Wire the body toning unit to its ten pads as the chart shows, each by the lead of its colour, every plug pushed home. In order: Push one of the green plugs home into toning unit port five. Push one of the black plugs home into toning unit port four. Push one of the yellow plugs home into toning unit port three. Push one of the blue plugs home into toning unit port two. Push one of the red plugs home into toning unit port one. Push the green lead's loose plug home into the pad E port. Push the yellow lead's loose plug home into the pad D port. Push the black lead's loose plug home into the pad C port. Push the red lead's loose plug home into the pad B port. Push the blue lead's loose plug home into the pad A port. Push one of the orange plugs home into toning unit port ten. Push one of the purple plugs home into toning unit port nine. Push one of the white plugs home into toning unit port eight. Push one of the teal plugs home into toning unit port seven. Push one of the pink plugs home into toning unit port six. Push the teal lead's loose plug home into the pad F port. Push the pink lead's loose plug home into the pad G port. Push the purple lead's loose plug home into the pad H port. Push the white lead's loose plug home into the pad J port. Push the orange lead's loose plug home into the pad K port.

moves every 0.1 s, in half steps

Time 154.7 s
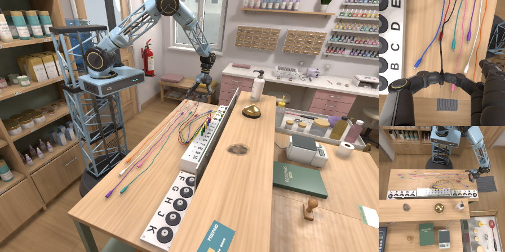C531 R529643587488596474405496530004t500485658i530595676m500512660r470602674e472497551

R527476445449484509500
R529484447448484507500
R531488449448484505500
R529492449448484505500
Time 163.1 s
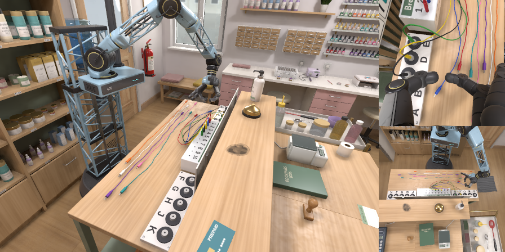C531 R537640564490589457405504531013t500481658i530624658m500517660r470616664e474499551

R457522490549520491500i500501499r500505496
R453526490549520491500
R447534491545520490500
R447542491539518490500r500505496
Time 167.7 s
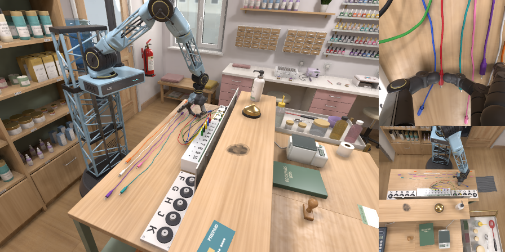C531 R518667560495600502414495551004t500484657i530618662m500512660r470620661e469502522

Rt500503499r500495504
Ri500497502r500495504
hold
hold
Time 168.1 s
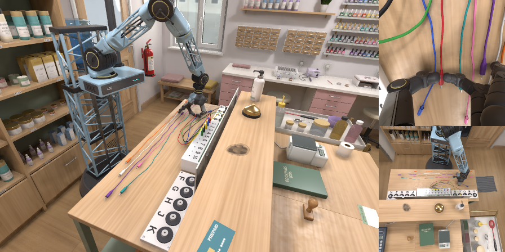C531 R518667560495600502414495551004t500484657i530614665m500512660r470614665e469502522

R500488500
R502474500498498500500
R508456503490494503500i500499501m500495497r500498501
R515448507480490506500t500504498i500497502m500494497
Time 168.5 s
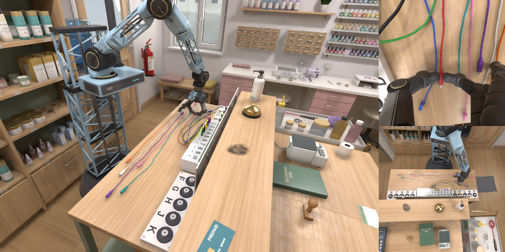C531 R519663560495600501414495550004t500484658i530614666m500512660r470614666e468499524

R525450512469486509500t500505498i500496503m500493497r500496502
R532456515461482512500i500495503m500492496r500496503
R536464517455480512500t500506497i500495503m500491495r500495503
R536468517453480512500i500495503m500490495r500495503
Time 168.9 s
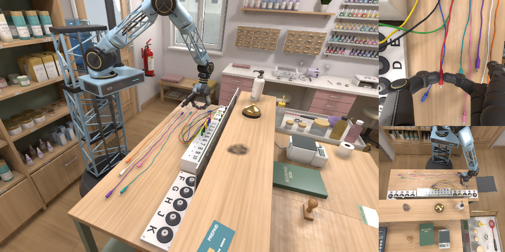C531 R525652562489596475408500539004t500484658i530608669m500512660r470609669e471497541

R536470517453480512500t500507496i500495503m500489494r500494503
R536472515453478512500i500494503r500495503
R538474515453478510500i500494503m500488493r500495503
R540476516453480510500t500508495i500494503m500487493r500495503
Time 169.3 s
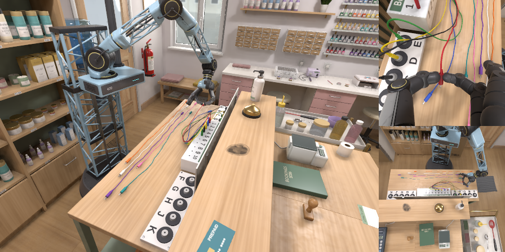C531 R532646565488582445403502524004t500484658i530602673m500512660r470602673e477503561

R544476514453480510500i500495503r500495503
R545480512453478508500i500496502r500495502
R551484511452478506500
R557486511450478507500i500498501r500497501
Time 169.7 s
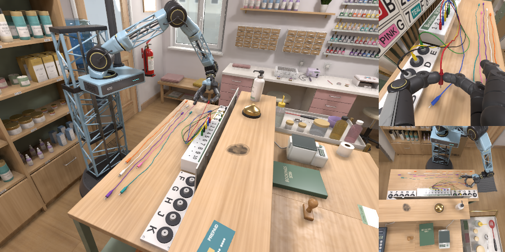C531 R541641566492563423401501511004t500484658i530597675m500512660r470596675e482515579

R567494508452478505500
R577500507454478500500
R583504504455478496500
R585510504457480496500
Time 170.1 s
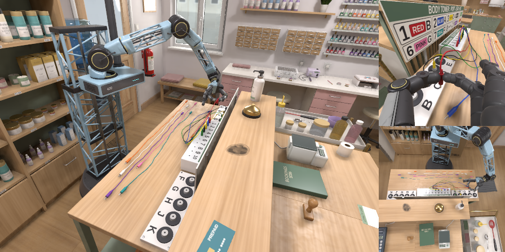C531 R556639568503536407400500497004t500484658i530596676m500512660r470595676e487533594

R577518505466484497500
R565524506478488498500
R549524507488490497500
R537522509492494499500
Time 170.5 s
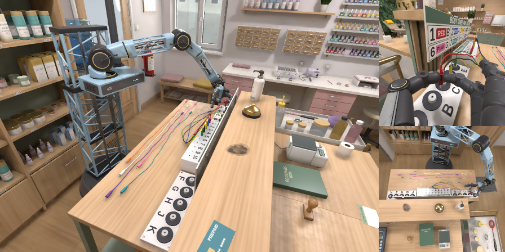C531 R572643569512516402401500488004t500484658i530595676m500512660r470595676e489552602

R527520508496496498500
R518516504
R508508501
hold
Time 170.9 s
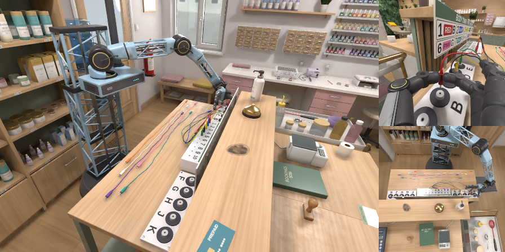C531 R576646570513514402401500487004t500484658i530595676m500512660r470595676e490559603

hold
R500500500
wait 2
R500506500t500512492i500501499m500481488r500502499
R500514502t500516490m500476484
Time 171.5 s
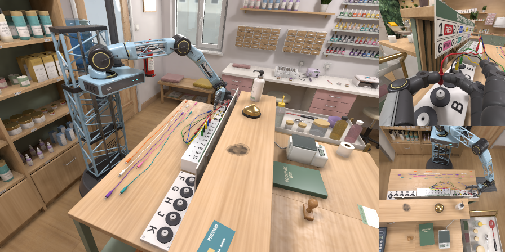C531 R576646570514514402401500486004t500484658i530595676m500512660r470595676e490559603

R500518502i500500499m500476483r500501500
R498518500t500517489i500499501m500475483r500499500
R500514498
R500510498r500499501e503510494
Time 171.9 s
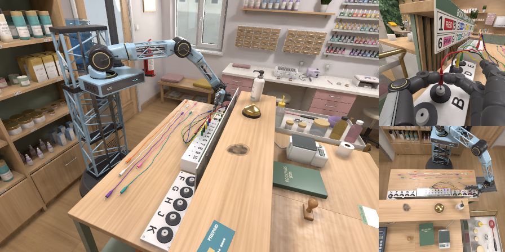C531 R576650571514514402401500486003t500485659i530596676m500511660r470595676e490563604

R500508498
R500508496
R500506498
R500508500
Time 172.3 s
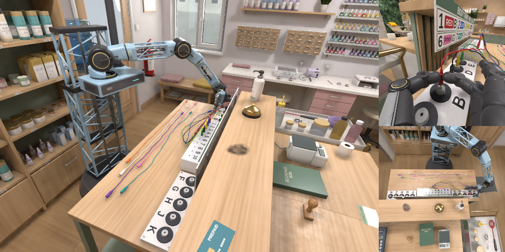C531 R576652570514514402401500486003t500485659i530595676m500512660r470595676e490564603

R499506506
R499506512
R499510514
R499510512
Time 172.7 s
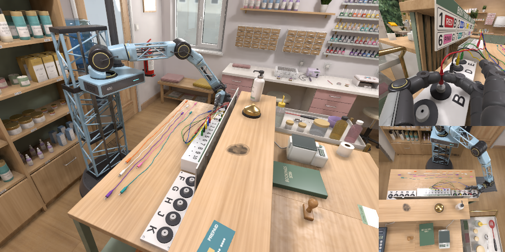C531 R576652571514514402401500486003t500485659i530595676m500512661r470595677e490565603

R499510510
R499508508
R499510506
R498510504
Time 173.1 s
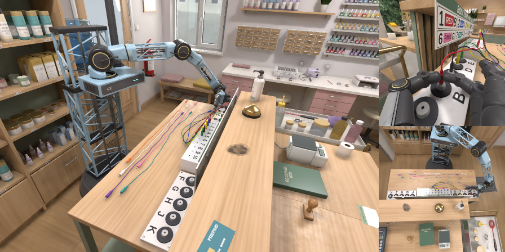C531 R576653572514513402401501486003t500485659i530595676m500512661r470595677e490566604

hold
hold
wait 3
R498512504
R498516504
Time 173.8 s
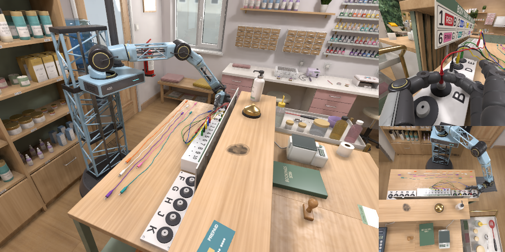C531 R576654572514513402401501486003t500485659i530595676m500512661r470595677e490567604

R498520504
R498522504
R498518504
R498520504
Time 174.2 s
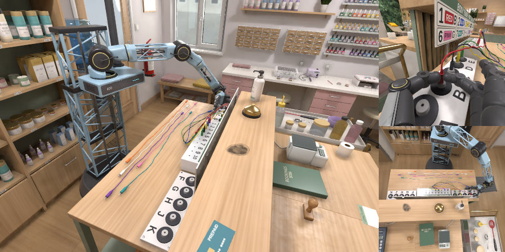C531 R576655572514513402401501486003t500485659i530595676m500512661r470595677e490568604

R498522504
hold
hold
R500506502500500502500t500512492m500480487
R500502502t500504497m500493496
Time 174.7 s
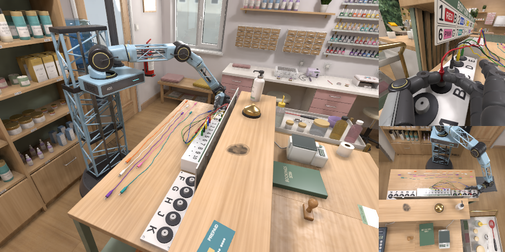C531 R576656572514514402401500486004t500485659i530595676m500512661r470595677e490569604

R500500502t500499500m500500501
Rm500501500
Rt500499500
Rt500498500m500502499
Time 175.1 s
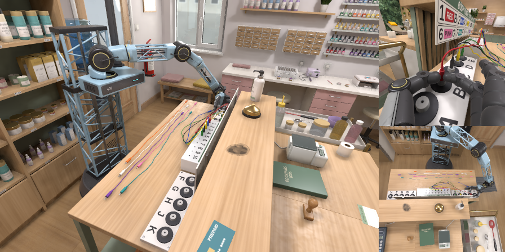C531 R576656573514514402401500486005t500485659i530595676m500513662r470595677e490569605

Rt500496500i500504498m500504500r500504498
Rt500494499i500516491m500506499r500516491
Ri500517491r500517490
Rt500497499i500516490r500516490
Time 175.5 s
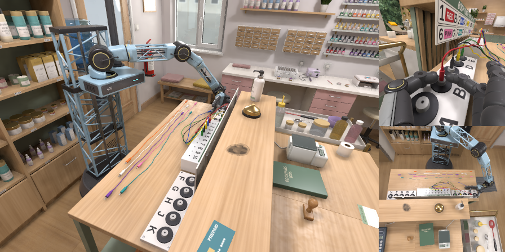C531 R576656573514514402401500486016t500479658i530611668m500518660r470610668e490569604

R498498502t500499500i500514490r500515489
R497494510i500510492r500512491
R496488520i500508493r500508493
R493478529502500500500
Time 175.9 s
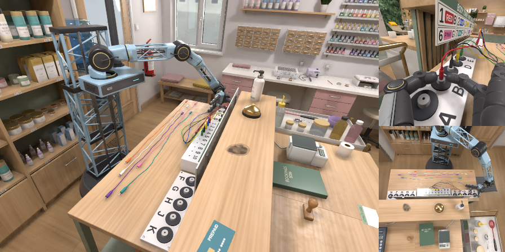C531 R576655576514514402401500486017t500479658i530621661m500519660r470623659e490568606

R487464533506504499500i500505496r500501499e498468502
R475438529518514500500r500505496e502428476
R462416520532524501500t500502500i500504496m500498500r500504496e502390456
R461424508540530496500t500502499i500501499m500497498r500502498e499388446
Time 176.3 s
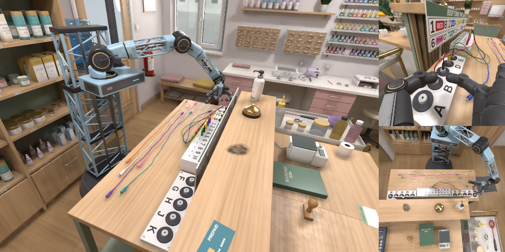C531 R569642581504529404400501497015t500479658i530625657m500518660r470624658e489554602

R466450499543530492500t500501500m500499500r500501499e504410437
R474478496543532490500
R477486494545532488500
R477492494545532486500
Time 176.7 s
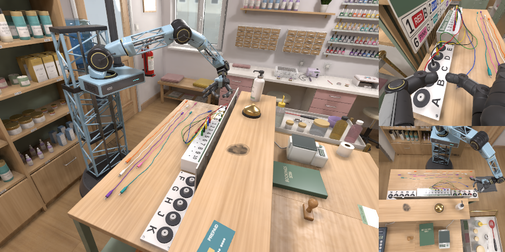C531 R563638581489557418402508519014t500480658i530625657m500518660r470625657e489537589

R479498494545530484500
R479504492545530484500
R479504494545532484500
R479506494547532484500
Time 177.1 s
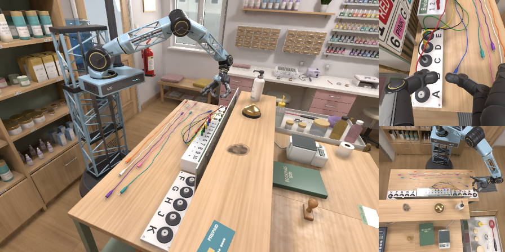C531 R559639581482580442410510542014t500480658i530625657m500518660r470625657e488524573

R479508492547530484500
R479512490547530484500
R477514492544530482500
R475520492544532482500
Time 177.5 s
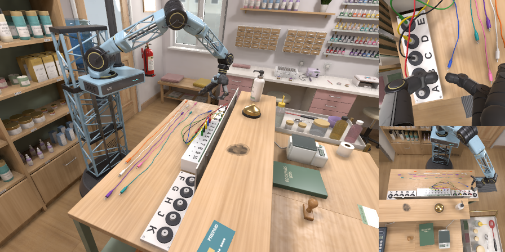C531 R555642580485595473421505562014t500480658i530625657m500518660r470625657e483513554

R471526493544532482500
R467534491541530482500
R467542495535526483500
R470544497525518488500
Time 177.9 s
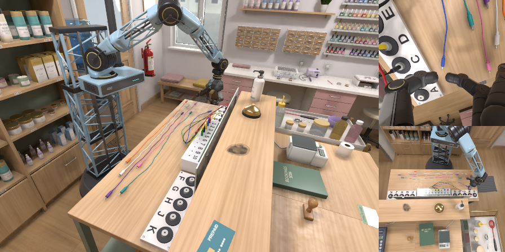C531 R548650580494600500435497576014t500480658i530625657m500518660r470625657e477507537

R476540498515512493500
R486526497
R494510499502502498500
hold
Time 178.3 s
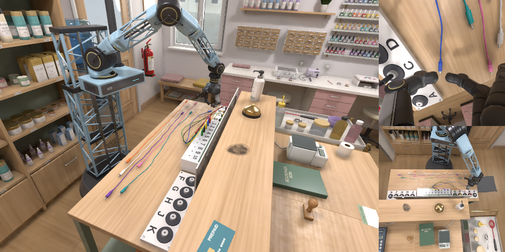C531 R546654580497600504438495578014t500480658i530625657m500518660r470625657e476507533

hold
hold
R496518496502502500500
R491536495
